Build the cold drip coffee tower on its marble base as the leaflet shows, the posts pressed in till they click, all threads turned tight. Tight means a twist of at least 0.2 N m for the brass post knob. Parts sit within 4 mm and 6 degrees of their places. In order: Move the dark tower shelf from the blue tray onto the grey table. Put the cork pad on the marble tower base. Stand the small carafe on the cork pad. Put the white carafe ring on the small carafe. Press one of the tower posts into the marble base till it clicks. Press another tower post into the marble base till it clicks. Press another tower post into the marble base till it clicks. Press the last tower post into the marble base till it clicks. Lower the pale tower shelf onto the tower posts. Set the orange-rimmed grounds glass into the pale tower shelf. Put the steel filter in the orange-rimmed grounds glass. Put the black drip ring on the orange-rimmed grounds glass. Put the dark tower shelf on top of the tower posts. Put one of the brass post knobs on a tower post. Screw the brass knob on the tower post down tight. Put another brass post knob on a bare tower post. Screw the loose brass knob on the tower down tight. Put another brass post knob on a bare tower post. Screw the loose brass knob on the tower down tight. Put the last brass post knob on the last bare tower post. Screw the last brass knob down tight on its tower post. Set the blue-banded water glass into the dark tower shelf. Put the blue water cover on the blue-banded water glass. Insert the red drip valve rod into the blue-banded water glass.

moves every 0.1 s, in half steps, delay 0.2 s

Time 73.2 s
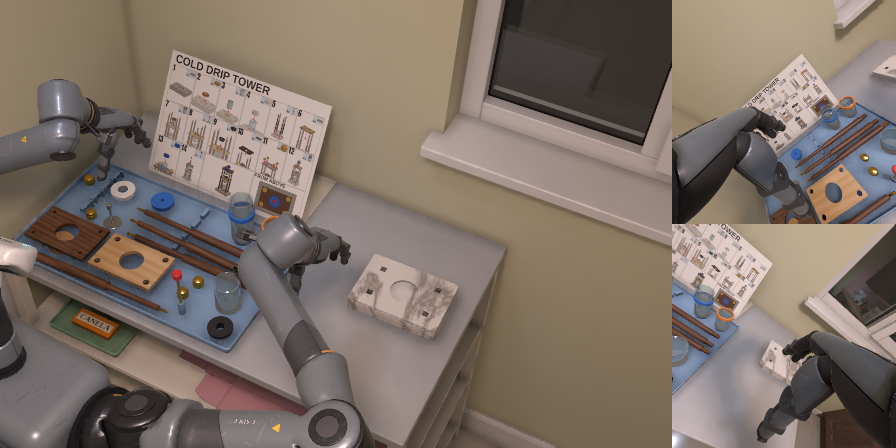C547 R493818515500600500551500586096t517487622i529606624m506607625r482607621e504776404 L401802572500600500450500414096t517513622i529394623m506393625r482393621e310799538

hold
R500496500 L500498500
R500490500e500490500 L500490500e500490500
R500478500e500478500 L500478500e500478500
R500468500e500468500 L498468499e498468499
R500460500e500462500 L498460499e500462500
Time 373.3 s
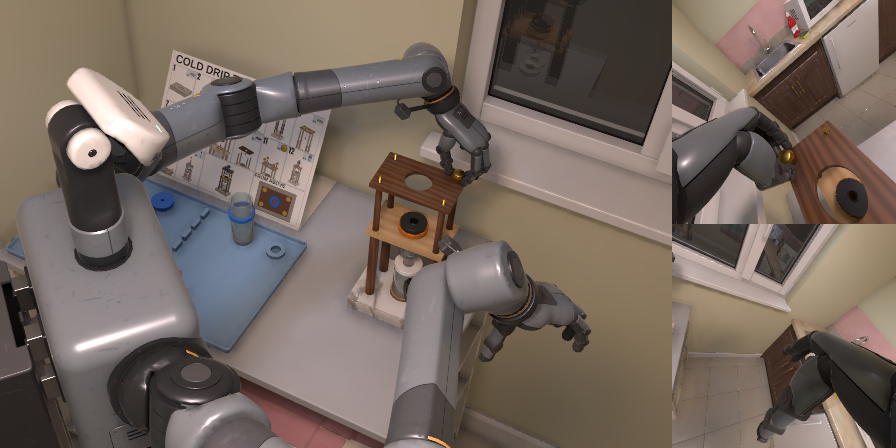C547 R566748428500600500591500541096t517487622i529606623m506607625r482607621e510706331 L561792558498600501406498534020t516472624i525434625m506436624r487458557e453746543

L501502498500404500500t500503500i500497500
L503500499501402498500
L501502498501402498500r500500501
L500502500502402501500r500501505
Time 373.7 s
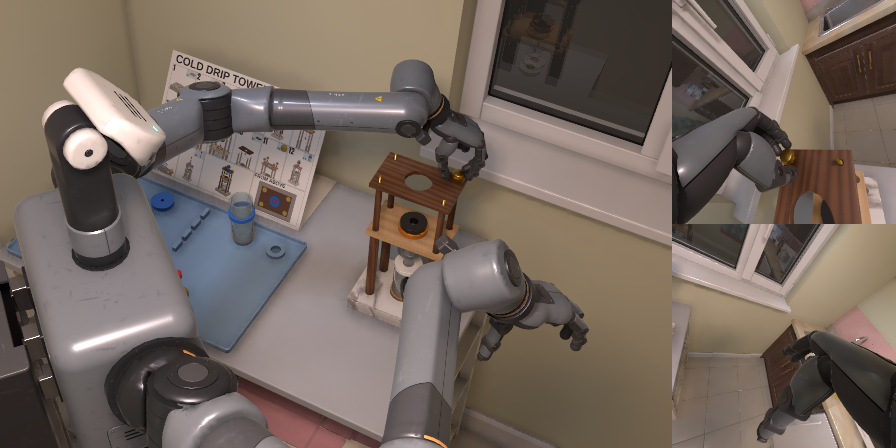C547 R566748428500600500591500541096t517487622i529606623m506607625r482607621e510706331 L561792557499600500406499466027t516475624i526431625m506432624r487458557e449752543

L502502501502404501500i500501499r500502506
L503500499502404501500t501500500r500502506
L501502498501402503500r500500505
L501502498501406503500r500500504
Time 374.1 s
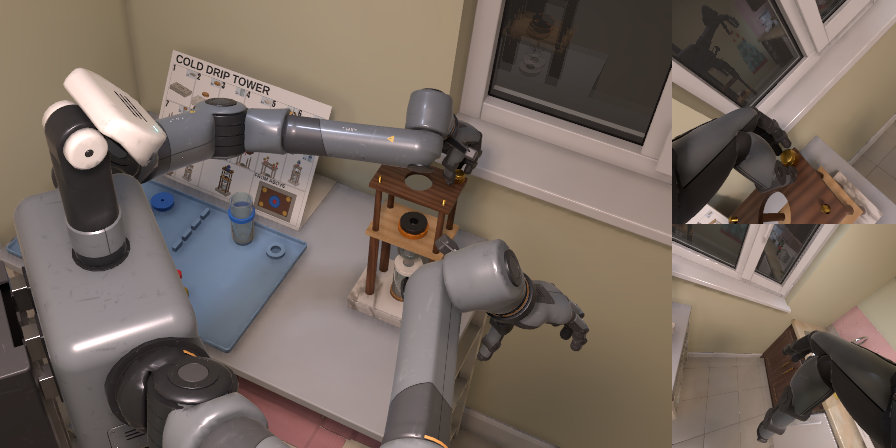C547 R566748428500600500591500541096t517487622i529606623m506607625r482607621e510706332 L561792557501600500460500408027t516475623i526431625m506432624r487460562e460755535

L501502498501414503500
L500504496500422504500m500499500e579446418
L497502497500448504500
L498494499502478501500
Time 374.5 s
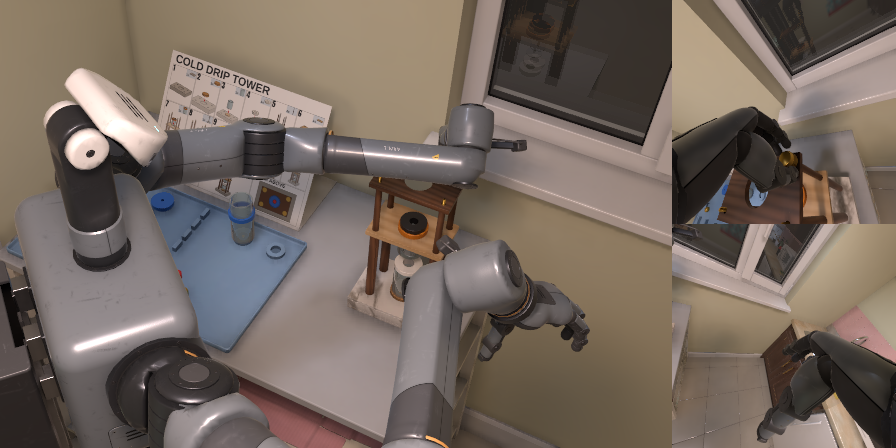C547 R566748428500600500591500541096t517487622i529606623m506607625r482607621e510706332 L562793557500600500524500403027t517475624i526431624m506432624r487460566e477748518

L496498498
hold
L497502503
Lt500499500
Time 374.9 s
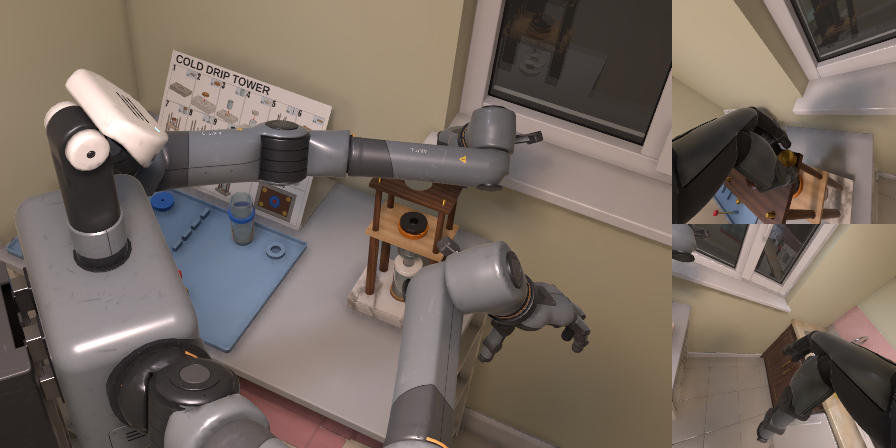C547 R566748428500600500591500541096t517487622i529606623m506607625r482607621e510706331 L561792557500600501533501406027t517475624i526431624m506431624r487460566e480746515

Lt500495500i500504500m500504500
L501502498500502500500
L498502499500506500500t500496500m500504500
L497500503500508500500t500496500i500504500m500504500
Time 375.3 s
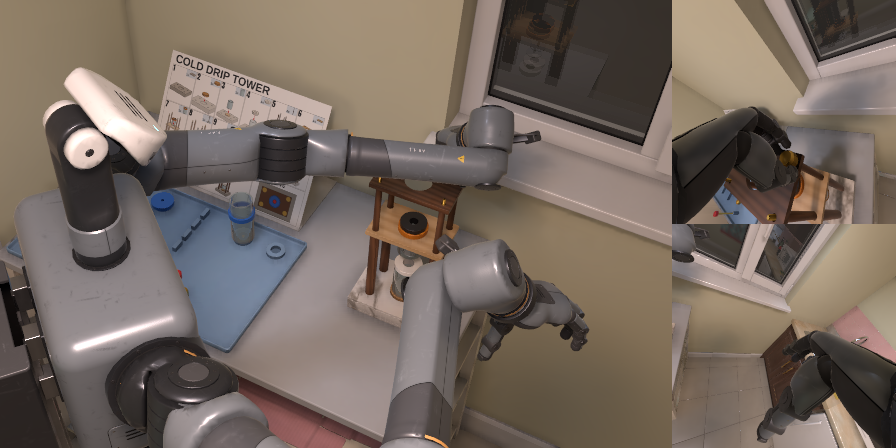C547 R566748428500600500591500541096t517487622i529606623m506607625r482607621e510706331 L561793557500600501533501406021t517472624i525434624m506434624r487460566e480746515

L498500504498518499500t500501500i500499500m500504500
L499500502498530499500m500504500
L497500501500554500500t500497499i500501500m500499500
L497500501500582500500t500491498i500504499m500501499r500500499
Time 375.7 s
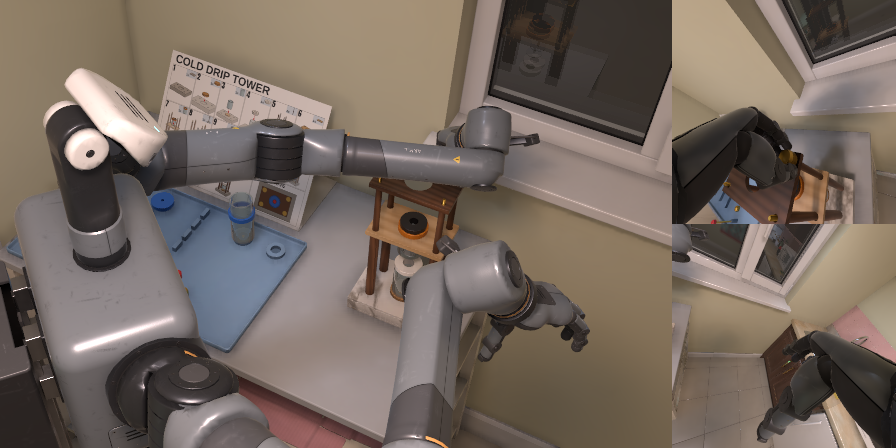C547 R566748428500600500591500541096t517487622i529606623m506607625r482607621e510706331 L561793557500600500523500403019t517472624i525435624m506437624r487460566e476749521

L497500501498600499500t500488497i500506499m500502499r500500497
L497498503498604499500t500488497m500504498
L497498503500604500500t501488497i500506499r500500497
L499498502500602500500m500504498r500500497
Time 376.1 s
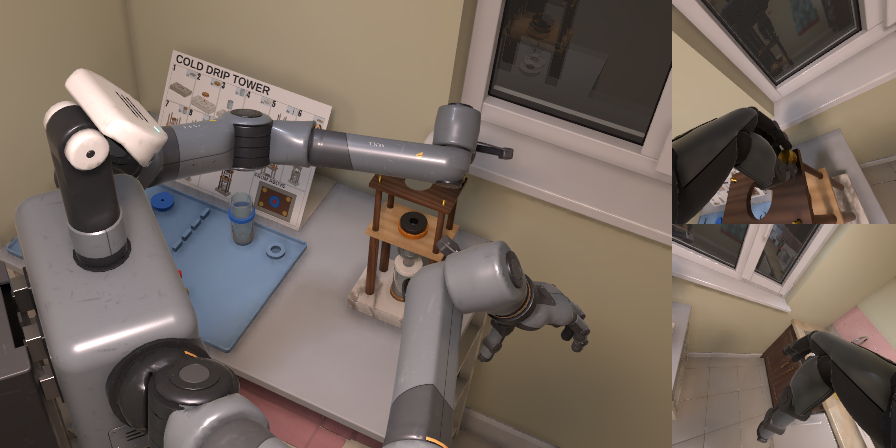C547 R566748428500600501591500541096t517487622i529606623m506607625r482607621e510706331 L561793557499600500452500412017t517470623i525435624m506438624r487460564e459755536

L499498502498604499500r500500497
L499498502498604499500t500489497m500504499r500500497
L499498502500604500500
L499498502500604500500t500490497i499507498r500499497
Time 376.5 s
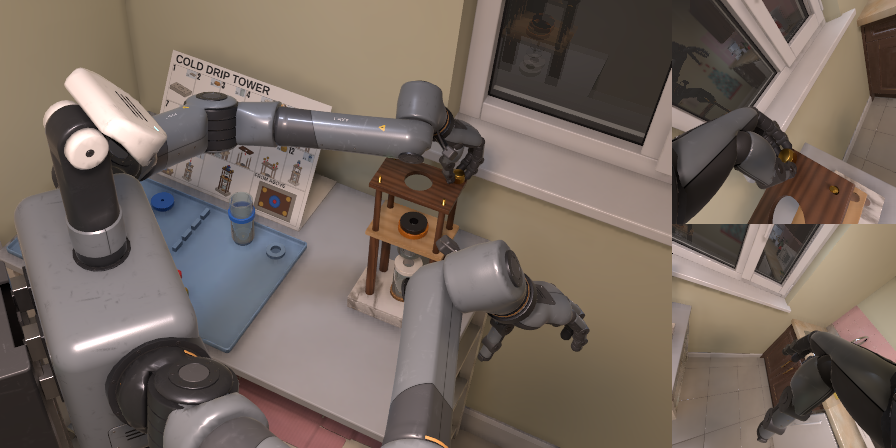C547 R566748428500600500591500541096t517487622i529606623m506607625r482607621e510706331 L561793557499600502404499471016t517469623i525435625m506438624r487460561e448752543

L500498500498592499500
L500498500498552499500
L500496500498516499500r500499499
L498496499
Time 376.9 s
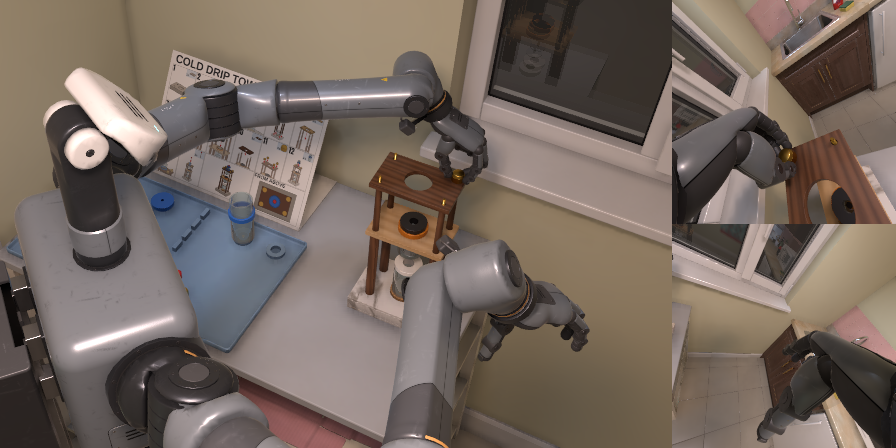C547 R566748428500600500591500541096t517487622i529606623m506607625r482607621e510706331 L561793558500600502405499530016t517469623i525435625m506437624r487459558e453748542

hold
Lt500493498i500505499m500503499
L499496497497494501500t500498500i500501500m500501500
L499496497497478501500t500501500i500499500m500499500e489514500
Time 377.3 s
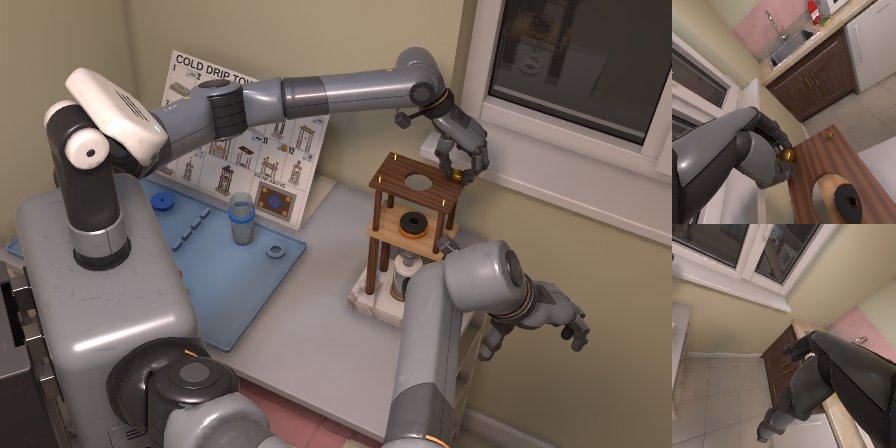C547 R566748428500600500591500541096t517487622i529606623m506607625r482607621e510706331 L561793558500600502405499532016t517469623i525435625m506438624r487458557e454748542

L499498497497444501500t500501500i500498500m500498500e476546495
L499498497500414500500t500502500i500498500m500498500e478572480
L498498499502398501500t501502500i500497500m500498500
L500498500502392501500t500505500i500495500m500495500r500501503
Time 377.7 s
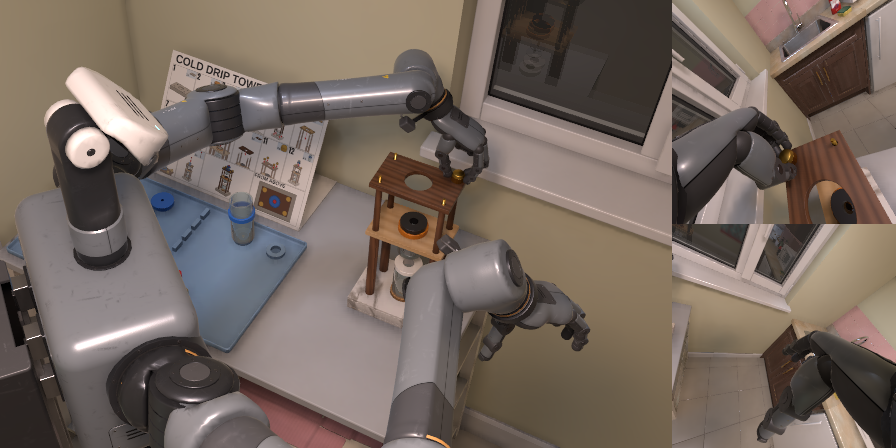C547 R566748428500600500591500541096t517487622i529606623m506607625r482607621e510706332 L561793557499600500400499504020t516471624i525433625m506435625r487458557e450756541

L501500498503390499500t500505500m500495500r500501505
L503502499503390499500i500498500r500501505
L503502499502392501500i500501500r500501506
L503502497501392503500
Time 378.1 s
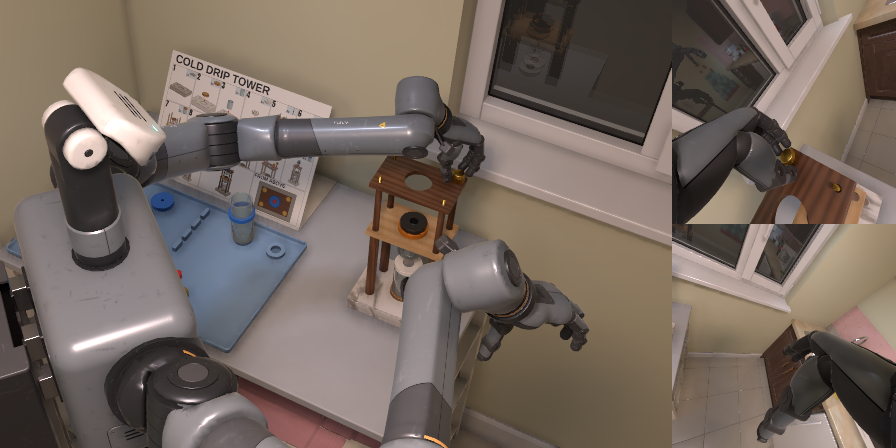C547 R566748428500600500591500541096t517487622i529606623m506607625r482607621e510706332 L561792557500600500428500430030t517476624i526428625m506430625r487459561e456762534

L502502496501394503500r500500504
L502500496501402503500
L501502498502436501500
L499504497504476502500
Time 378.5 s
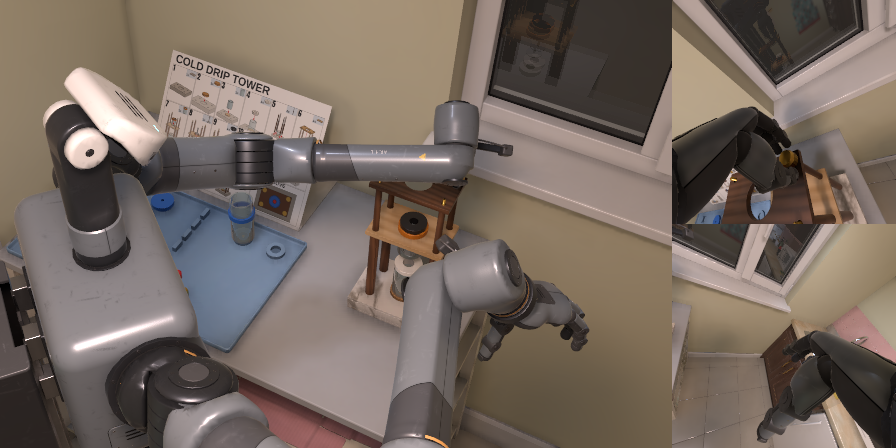C547 R566748428500600500591500541096t517487622i529606623m506607625r482607621e510706332 L561793557500600499500499400030t517477624i526430625m506429625r487460566e474756519

L496506500
hold
hold
hold
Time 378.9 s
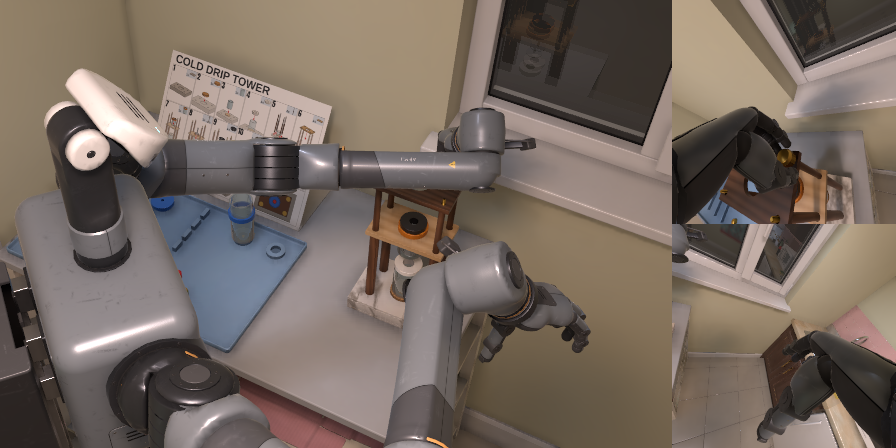C547 R566748428500600500591500541096t517487622i529606623m506607625r482607621e510706331 L561793557500600501519501402030t517477624i526430625m506430625r487460567e477754515

L502502501t500497500i500503500m500502500
L504500502t500495500i499506500m500505500
hold
L500500500500502500500t500495500i499506500m500505500
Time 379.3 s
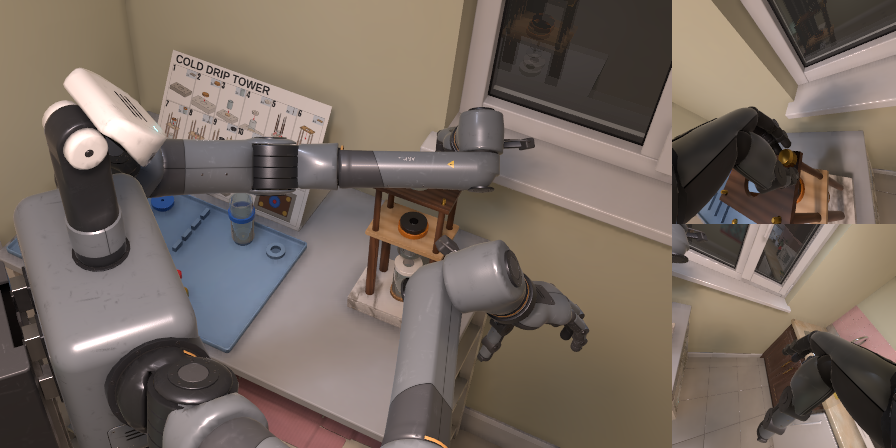C547 R566748428500600500591500541096t517487622i529606623m506607625r482607621e510706331 L561793557500600501519501402029t516476624i526431625m506431625r487460567e477753515

Lt500495500i499506500m500505500
L500500500500502500500t500495500i500502500m500505500
L500500500500506500500t500499500m500503500
L498502499500512500500t501485495i499510497m500506497r500500499
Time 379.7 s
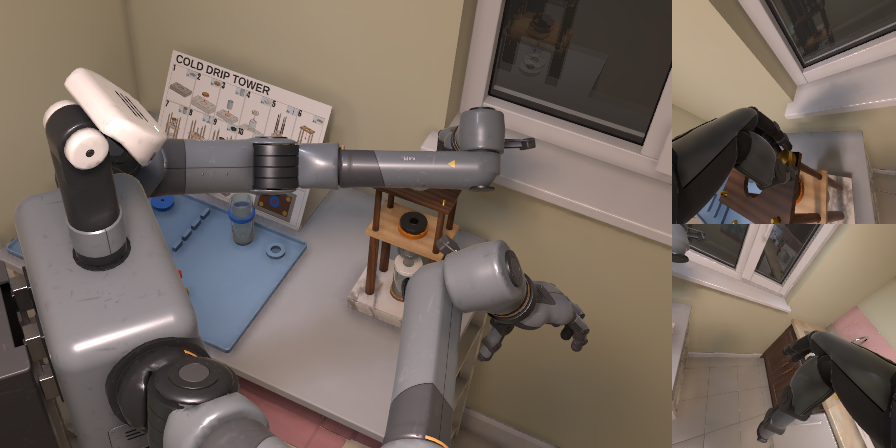C547 R566748428500600500591500541096t517487622i529606623m506607625r482607621e510706331 L562793557500600501518501402018t517472624i525437626m506436625r487460567e477754515

L498502499500528500500t503473490i499516494m500512494r500500497
L500500500500544500500t503467486i498519493m500515492
L497500501500554500500t503471488m500514493r500500497
L497498501500556500500t503468486i498519493m500515493r500500497e451520545
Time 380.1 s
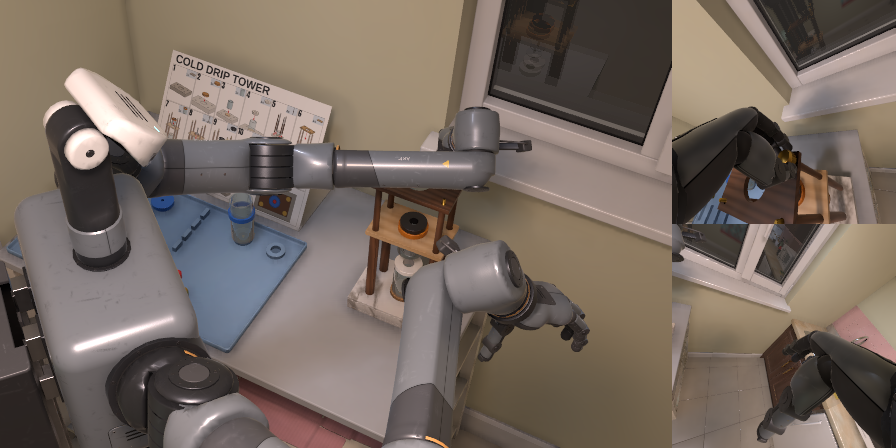C547 R566748428500600500591500541096t517487622i529606623m506607625r482607621e510706331 L562793557500600501502501400014t517469623i525438625m506438624r487460565e471758520

L497498501500556500500t504465483i498521491m500517491r500500497
L497498501498554499500t504463482i498522491m500518491r500500497
L499498502498554499500r500500497
L500498500500552500500
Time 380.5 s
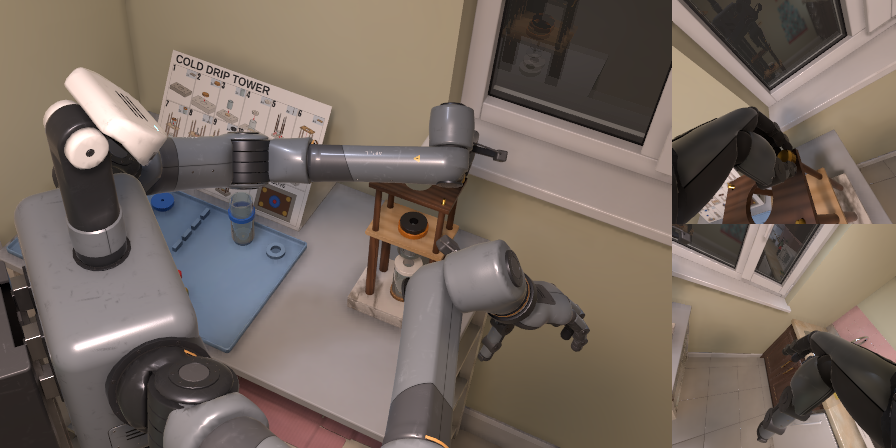C547 R566748428500600500591500541096t517487622i529606623m506607625r482607621e510706331 L561793557500600500457500410014t517468623i525438625m506438624r487460561e461762529

L498498499500532500500r500499497
hold
L500498500
Li498524490r500499499
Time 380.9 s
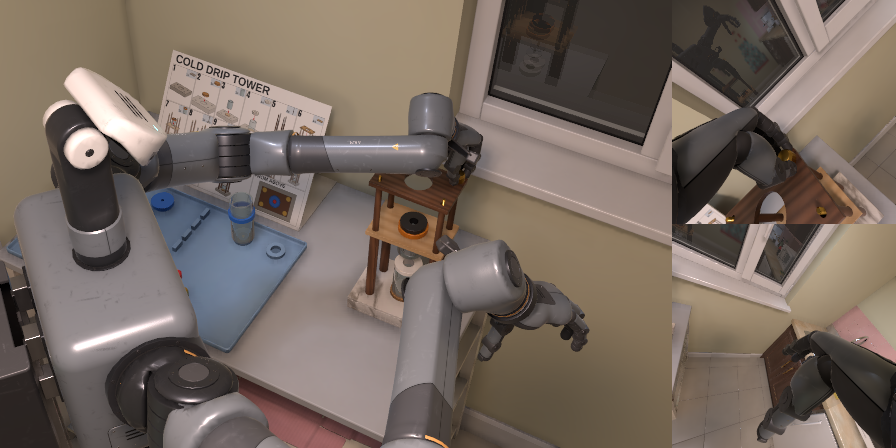C547 R566748428500600500591500541096t517487622i529606623m506607625r482607621e510706331 L561793557500600501437501423014t518468623i525437625m506438624r487459558e457763532

hold
hold
hold
hold
L500496500
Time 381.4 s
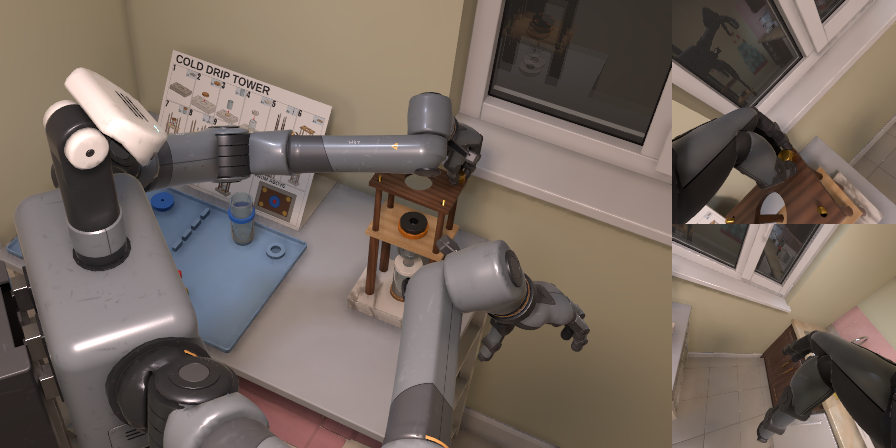C547 R566748428500600500591500541096t517487622i529606623m506607625r482607621e510706331 L561793557500600501437501422014t518469623i525437625m506438624r486457557e457763532

hold
Lt502464482m500517491r500499500
hold
Lt500480493i499512496m500509496
Lt501500500i500501500m500501500r500501500
Lt500501500i500499500m500499500
Lt500501500i500498500m500498500
L498498499t500501500i500497500m500498500
Lt500501500i500497500m500497500
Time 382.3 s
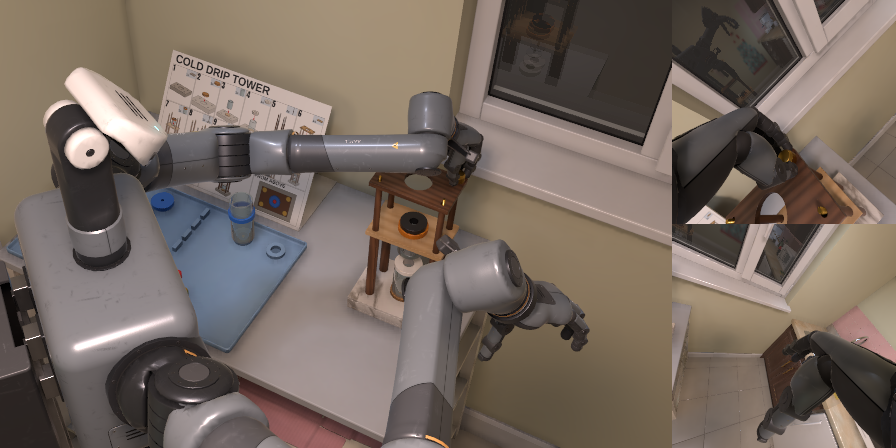C547 R566748428500600500591500541096t517487622i529606623m506607625r482607621e510706331 L561793557500600501437500423019t519472624i525436626m506437625r487458557e457763532

Lt499507499i501493499m500492499r500501504
Li501495499r500501505
Lt499504500m500496500r500500507
Lr500501506
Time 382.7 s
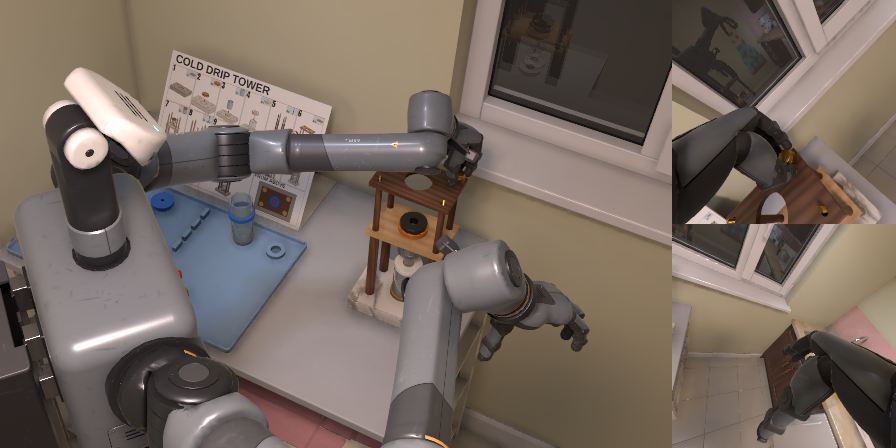C547 R566748428500600500591500541096t517487622i529606623m506607625r482607621e510706331 L561793557500600501436500423030t518476623i526430625m506430624r487459560e457763532

L500500500500494500500r500501505
L498498499500480500500t499499500
L498498499498456499500i500501500
L500500500499426502500
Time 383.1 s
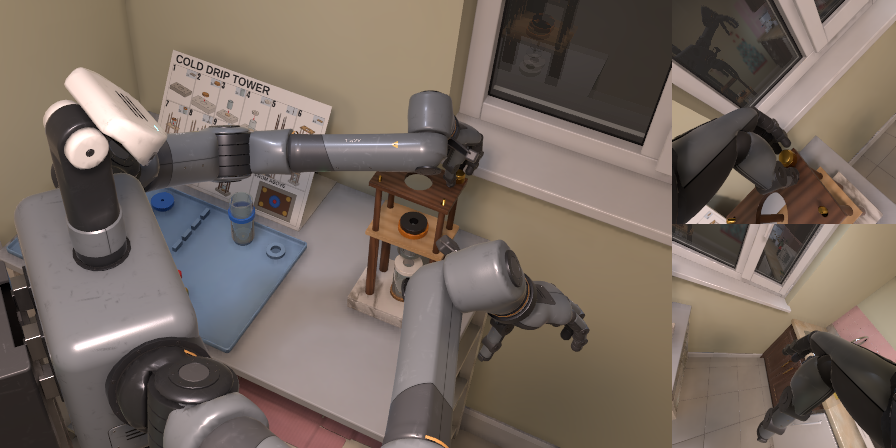C547 R566748428500600500591500541096t517487622i529606623m506607625r482607621e510706331 L561793557500600500439500420032t517478624i526429625m506429625r487460566e458763531

L503502499499408502500
L503500497501402503500e584452433
L502502496501424503500
L499504497502462501500
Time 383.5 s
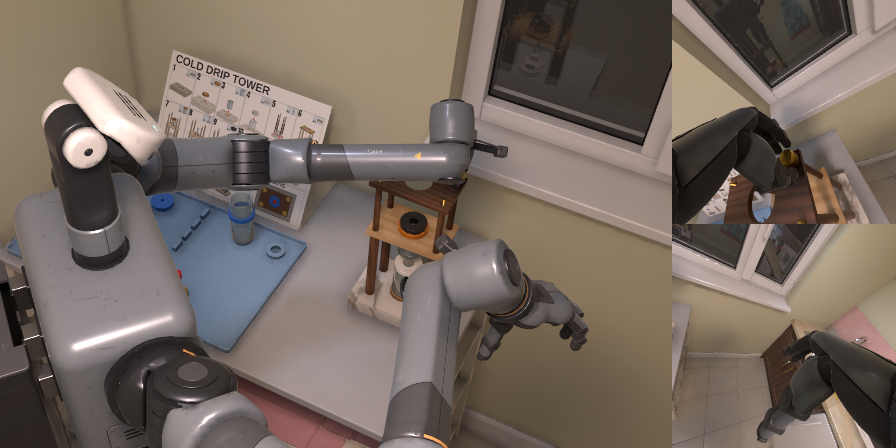C547 R566748428500600500591500541096t517487622i529606623m506607625r482607621e510706331 L561793557500600499492499400031t517477623i526430625m506429625r487460566e472757520

hold
L497504503
hold
hold
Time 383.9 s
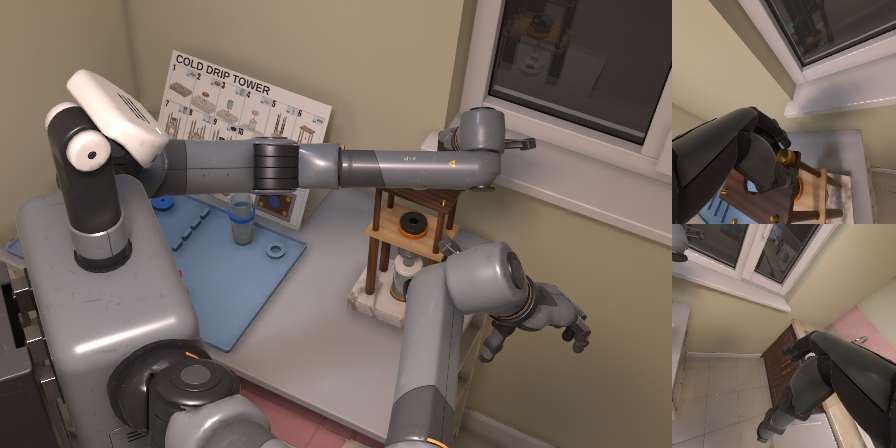C547 R566748428500600500591500541096t517487622i529606623m506607625r482607621e510706331 L561793557500600500518500402030t517477623i526430625m506430624r487460566e477754516

hold
L502502501502502501500t500495500i500505500m500504501
L501500503
Li500505500m500505500
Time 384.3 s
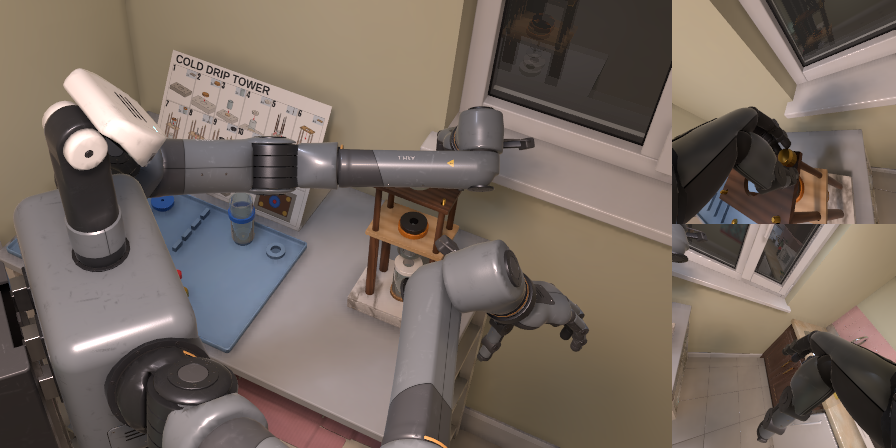C547 R566748428500600500591500541096t517487622i529606623m506607625r482607621e510706331 L561793557500600500518500402029t516476623i526431625m506430624r487460566e477754516

Lt500496500i500505500m500506500
L500502500500502500500t500496500i500505500m500506500
L500502500500504500500i500501500m500505500
L500502500500506500500t500499499i500502499m500501499
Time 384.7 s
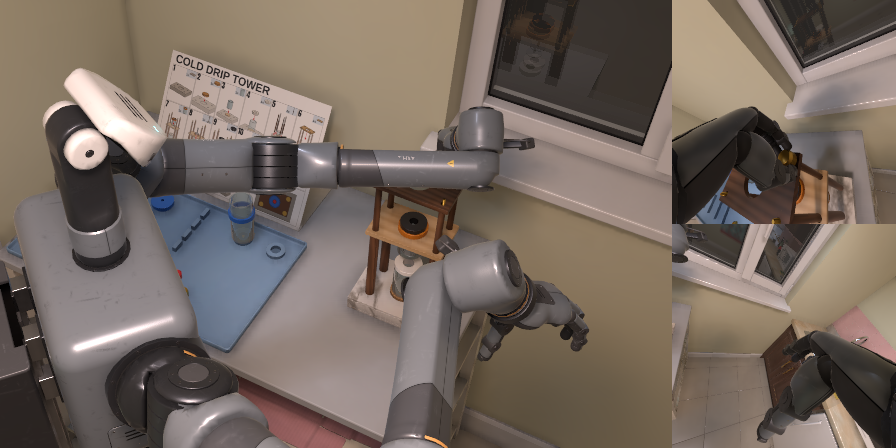C547 R566748428500600500591500541096t517487622i529606623m506607625r482607621e510706331 L561793557500600500517500401020t516473624i525436625m506436625r487460566e477754516

L500502500500510500500t502484495i499508497m500507496r500500499
L500502500500518500500t503470488i499516494m500514493r500500497
L500500500500526500500t505461482i498521492m500519491
L500500500500530500500t504463483m500518491r500500497
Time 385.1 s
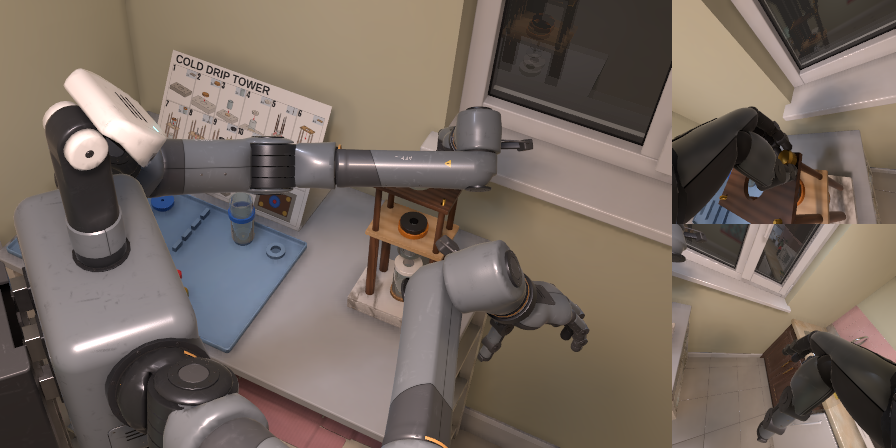C547 R566748428500600500591500541096t517487622i529606623m506607625r482607621e510706331 L561793557500600500511500401016t517470623i525437624m506438624r487460566e474756518

L500500500500528500500r500500497
L500500500500518500500r500500497
Lm500519491r500500497
hold
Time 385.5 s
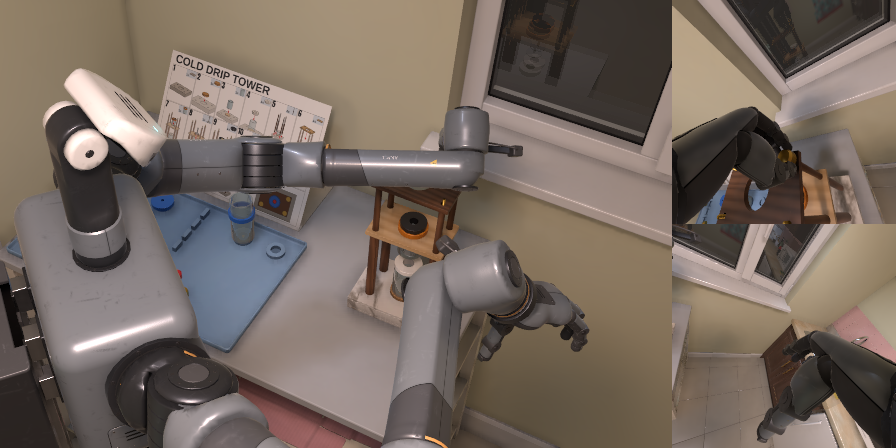C547 R566748428500600500591500541096t517487622i529606623m506607625r482607621e510706331 L561793557499600501491501400014t517469623i525438624m506438624r487460562e470759522

Lr500499497
hold
hold
Lr500499499
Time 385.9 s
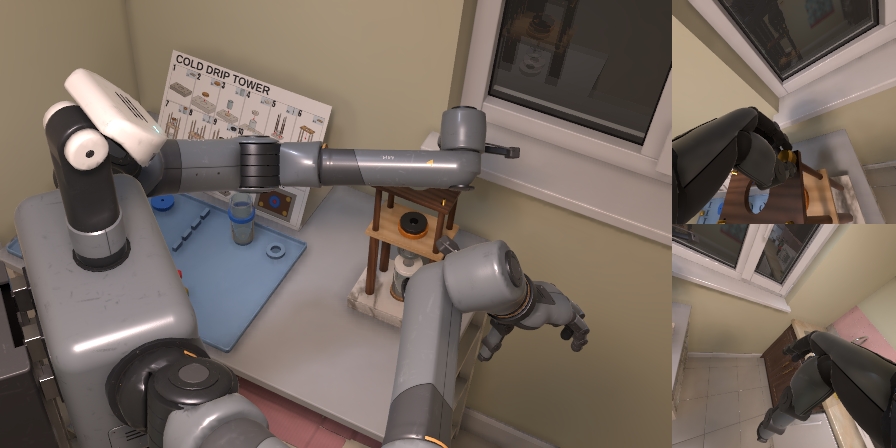C547 R566748428500600500591500541096t517487622i529606623m506607625r482607621e510706331 L561793557499600501490501401014t517469623i525438624m506439624r487459559e469759522

L500502500
hold
Lr500499499
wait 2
L501502503498512499500
L501502503498526499500
L499502502500538500500
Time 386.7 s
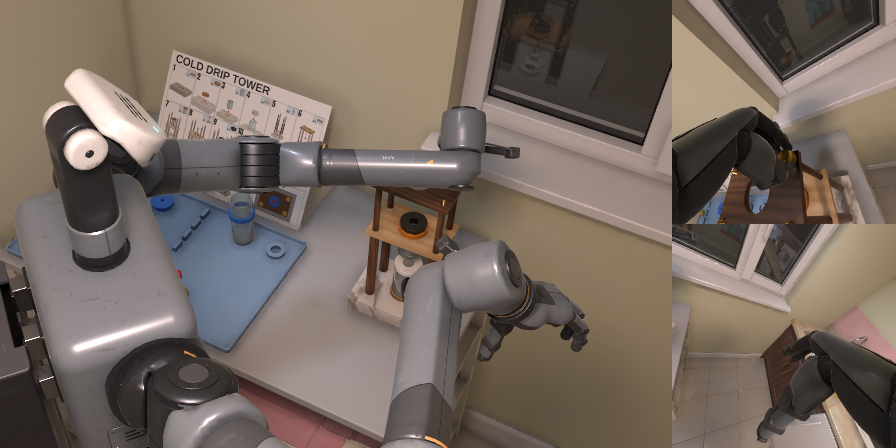C547 R566748428500600500591500541096t517487622i529606623m506607625r482607621e510706331 L562793557499600501488501401014t517469623i525438624m506439624r486457556e469760523

L501502503500546500500
L501502503498532499500
hold
hold
